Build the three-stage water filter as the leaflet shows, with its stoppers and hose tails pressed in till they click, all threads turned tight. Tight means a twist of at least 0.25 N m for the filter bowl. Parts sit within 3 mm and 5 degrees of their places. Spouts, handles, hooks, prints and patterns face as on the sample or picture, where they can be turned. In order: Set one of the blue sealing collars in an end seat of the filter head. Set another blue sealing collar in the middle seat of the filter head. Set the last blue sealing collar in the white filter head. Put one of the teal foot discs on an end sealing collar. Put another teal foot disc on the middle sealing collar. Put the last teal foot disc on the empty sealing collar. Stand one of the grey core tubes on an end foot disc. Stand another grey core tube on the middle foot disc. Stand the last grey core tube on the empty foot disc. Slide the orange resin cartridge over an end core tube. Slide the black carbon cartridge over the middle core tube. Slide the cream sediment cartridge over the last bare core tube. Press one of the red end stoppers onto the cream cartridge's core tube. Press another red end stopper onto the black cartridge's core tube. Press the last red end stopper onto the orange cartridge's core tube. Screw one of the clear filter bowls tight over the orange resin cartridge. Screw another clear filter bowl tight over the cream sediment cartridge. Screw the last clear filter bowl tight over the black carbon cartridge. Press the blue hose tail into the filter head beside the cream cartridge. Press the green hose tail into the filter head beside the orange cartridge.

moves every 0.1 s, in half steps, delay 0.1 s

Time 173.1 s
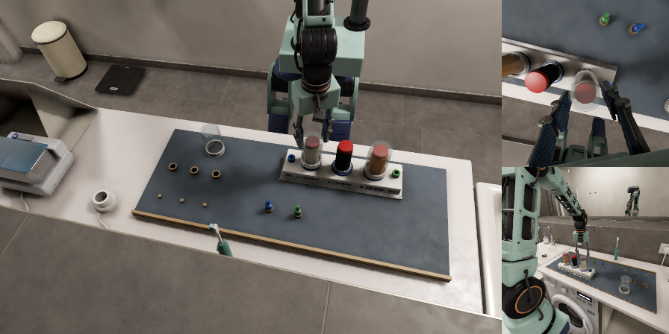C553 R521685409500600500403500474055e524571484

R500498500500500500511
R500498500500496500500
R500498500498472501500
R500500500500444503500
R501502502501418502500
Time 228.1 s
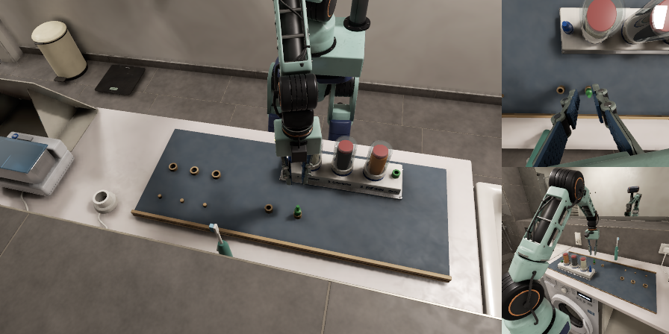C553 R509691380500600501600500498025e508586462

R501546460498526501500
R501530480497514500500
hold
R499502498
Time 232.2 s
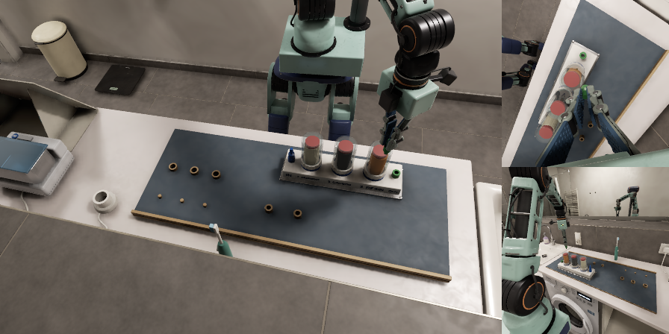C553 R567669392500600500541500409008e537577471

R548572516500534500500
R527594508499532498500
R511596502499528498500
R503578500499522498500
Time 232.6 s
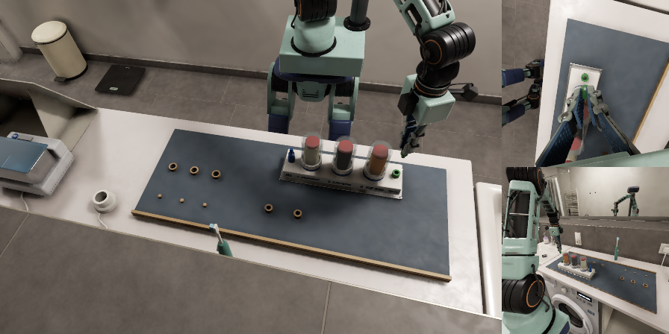C553 R576682395500600500519500402008e541579468

R500554500500514500500
R498526501500506500500
hold
hold
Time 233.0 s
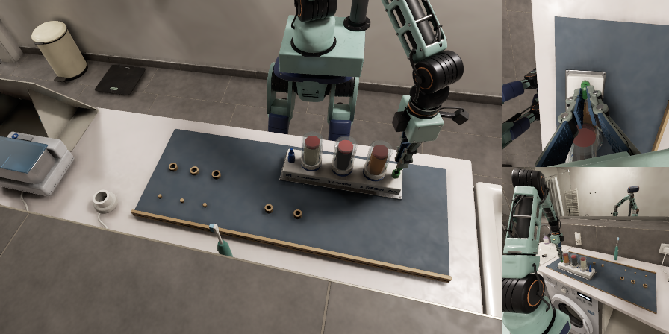C553 R576695395500600500507500400008e543582464

R500500500
hold
R497504500
R496506498
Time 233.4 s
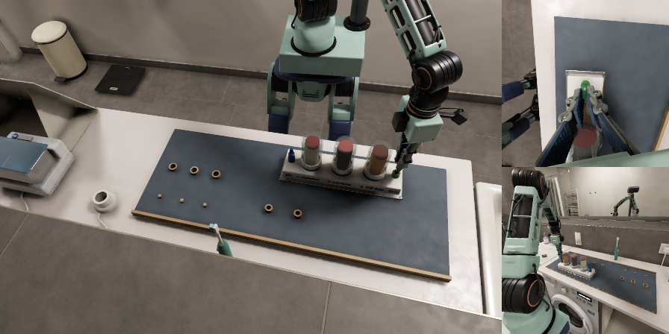C553 R576695395500600500508500400008e543582464

R496510498
R500514500
R500518500
R500522500
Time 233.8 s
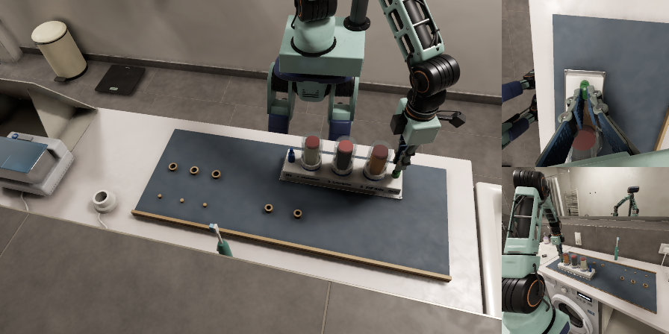C553 R576697395500600500508500400008e543582463

R500524500
hold
hold
R500518500
R500510500
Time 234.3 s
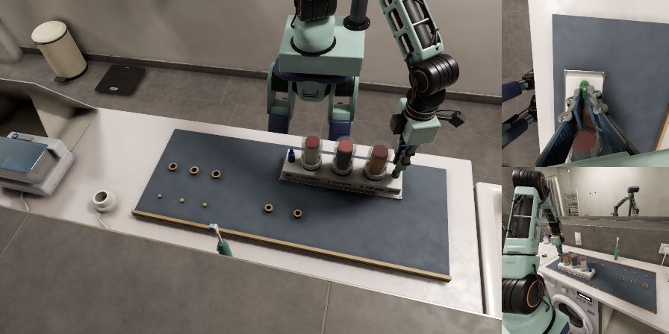C553 R576697395500600499508499400008e543583463

R500502500
R501496502
hold
R500496500
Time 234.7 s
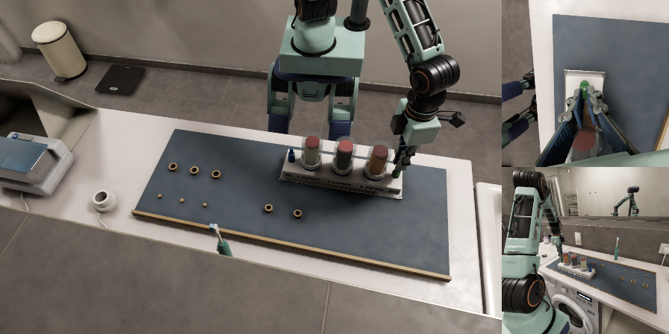C553 R576697395500600500508500400008e543582463

hold
hold
hold
R498502501
R498506501
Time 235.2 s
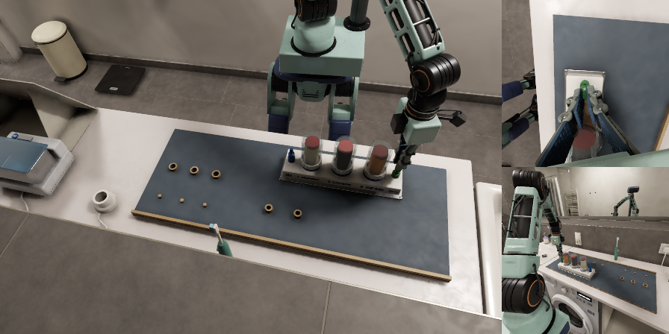C553 R576696395500600500508500400008e543582463

R500510500
R500516500
R500520500
R500514500
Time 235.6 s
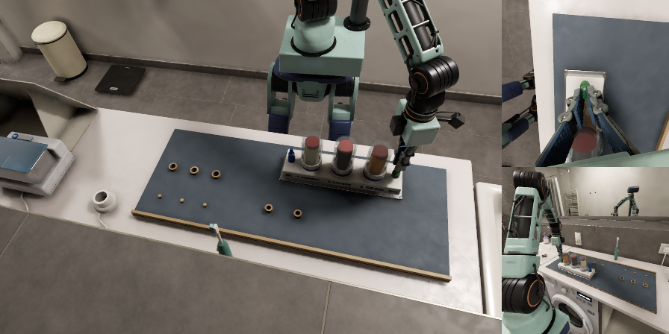C553 R576699395500600500508500400008e543583462

hold
hold
R500510500
R500518500
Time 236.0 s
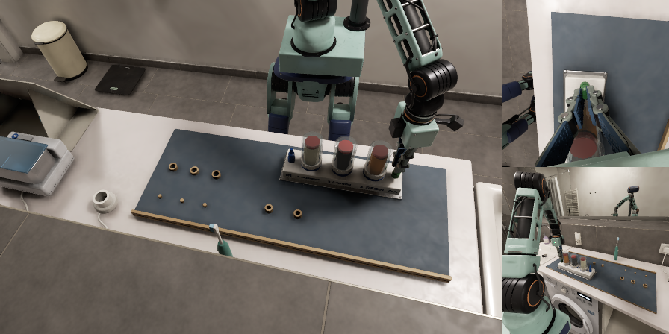C553 R576700395500600500508500400008e543583462

R500526500
R499532498
R499538498
R499542498
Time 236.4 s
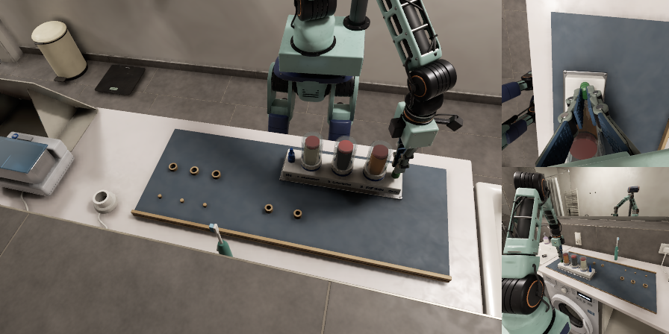C553 R576701395500600499508499400008e544584461

R499542498
hold
hold
R499520498e494506495
R499500498
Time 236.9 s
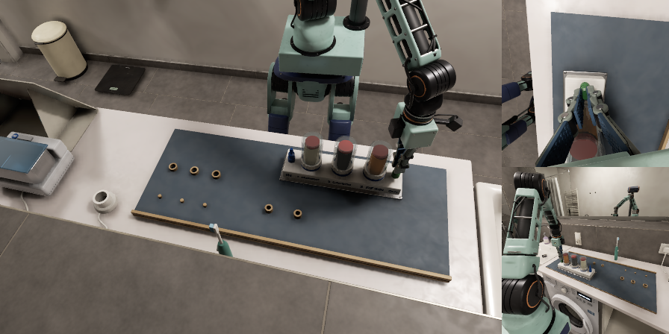C553 R576701395500600499508499400008e543584461

R500496500
hold
hold
R499496498500500500514
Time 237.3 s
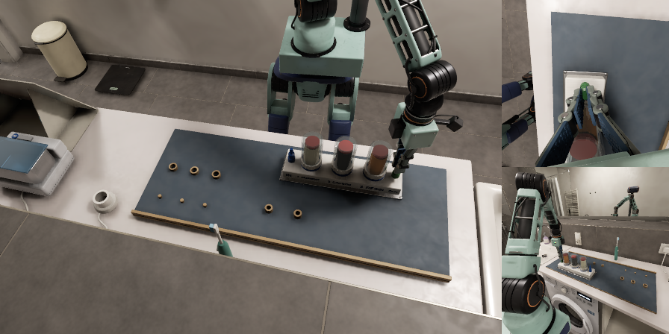C553 R576701395500600500508500400008e543584462

hold
hold
hold
hold
